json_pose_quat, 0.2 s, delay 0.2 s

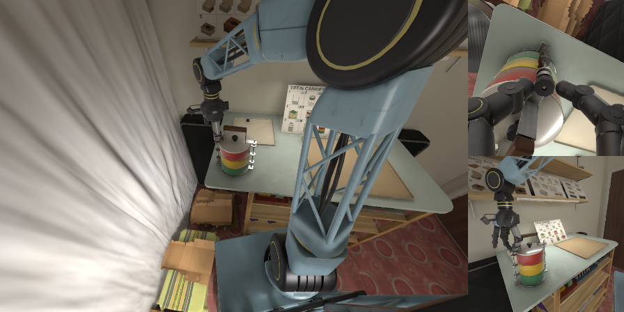R 593 172 223, 1 0 -100, 100 8 1, 26, tips 0 -27 176, 30 100 175, 0 22 177, -30 99 175. Base. Camera 18 189 697, 66 -12 -74, -18 -98 0
{"arm": {"position": [0.593, 0.172, 0.223], "rotation": [0.004, 0.678, 0.735, 0.001], "gripper": 0.026, "thumb": [0.000, -0.027, 0.176], "index": [0.030, 0.100, 0.175], "middle": [0.000, 0.022, 0.177], "ring": [-0.030, 0.099, 0.175]}, "base": [0.000, 0.000, 0.000]}

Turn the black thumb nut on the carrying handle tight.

{"arm": {"position": [0.593, 0.173, 0.223], "rotation": [0.006, 0.468, 0.884, -0.002], "gripper": 0.025, "thumb": [0.000, -0.027, 0.175], "index": [0.030, 0.099, 0.175]}}
